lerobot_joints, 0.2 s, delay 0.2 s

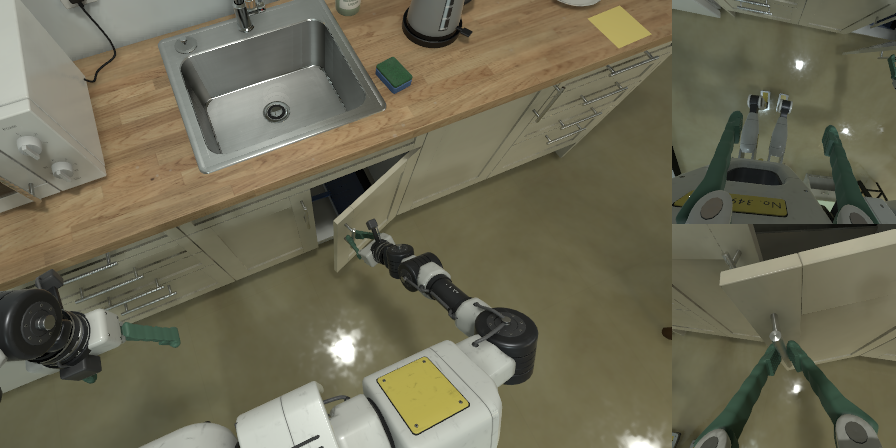R joints 32 79 -38 93 -6 2 70, 552 -580 454, 67 22 -71, 31 -95 -1, 11. L joints 170 -5 -82 98 -84 47 -160, 362 -69 928, -8 0 -100, 0 -100 0, 124. Torso joints 286. Camera 202 -369 1571, 34 -15 -93, -40 -92 0
{"right_j1.pos": 32.4, "right_j2.pos": 79.4, "right_j3.pos": -37.6, "right_j4.pos": 93.5, "right_j5.pos": -6.2, "right_j6.pos": 2.0, "right_j7.pos": 70.0, "right_grip.pos": 9, "left_j1.pos": 169.6, "left_j2.pos": -5.3, "left_j3.pos": -81.7, "left_j4.pos": 97.8, "left_j5.pos": -83.8, "left_j6.pos": 47.0, "left_j7.pos": -160.4, "left_grip.pos": 100, "t1.pos": 286.2}

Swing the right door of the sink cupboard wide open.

{"right_j1.pos": 17.7, "right_j2.pos": 89.8, "right_j3.pos": -42.8, "right_j4.pos": 90.7, "right_j5.pos": 13.9, "right_j6.pos": 12.8, "right_j7.pos": 75.3, "right_grip.pos": 0, "left_j1.pos": 169.7, "left_j2.pos": -5.4, "left_j3.pos": -81.7, "left_j4.pos": 97.8, "left_j5.pos": -83.8, "left_j6.pos": 47.0, "left_j7.pos": -160.4, "left_grip.pos": 100, "t1.pos": 286.3}
